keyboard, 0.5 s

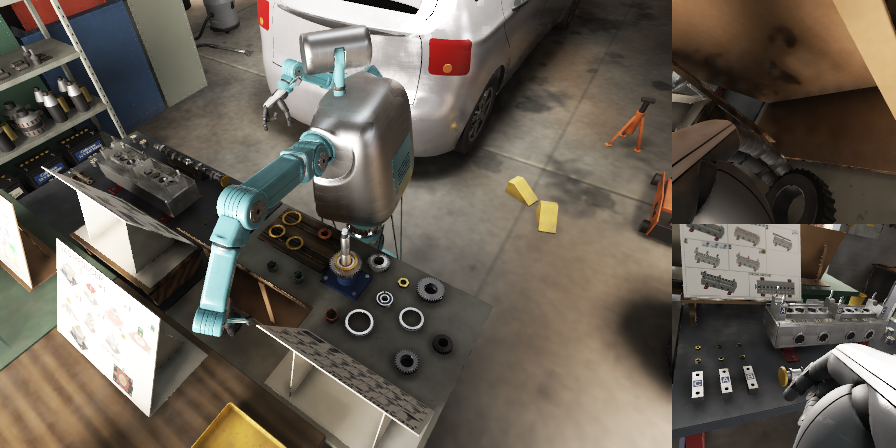R -267 887 1347, 13 87 -48, -97 0 -26, 54, tips 15 0 124, 15 94 125, 6 44 74. L -352 1036 576, 0 100 0, 31 0 -95, 60, tips 15 -10 125, 24 -84 125, 6 -85 125. Base. Camera 1105, -3 74 68, 100 4 0

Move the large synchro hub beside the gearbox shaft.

R> x1 L> a4 r66 s3 x15
